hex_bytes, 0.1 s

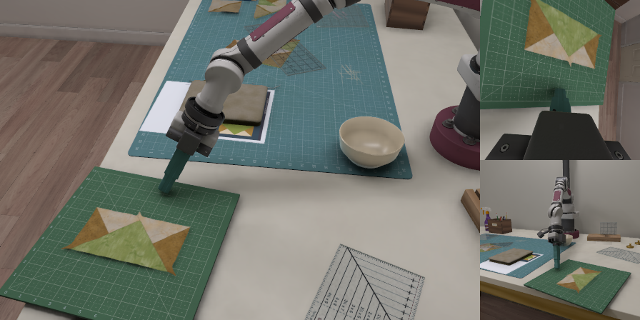R -134 576 595, -47 87 -18, -88 -43 19, 0. Camera 605, 0 65 76, 100 0 0

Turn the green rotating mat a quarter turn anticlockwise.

80885073E800800800FFF
